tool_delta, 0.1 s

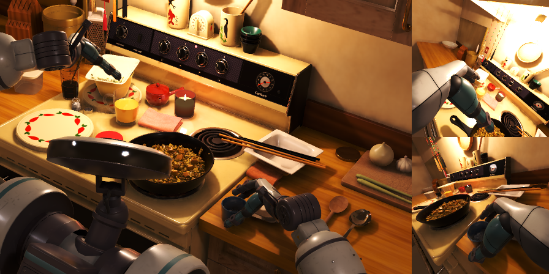R 159 1139 1479, -67 70 25, 24 -11 96, 98, tips 22 -1 153, 30 117 155, 6 117 154. L -217 824 1673, 65 63 42, 52 3 -85, 119, tips 21 13 152, 30 -130 154, 6 -130 154. Camera 1173, 4 53 85, 100 -7 0

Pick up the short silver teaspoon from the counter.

R500500500500500500493t500505500i500495500m500495500 L500500500
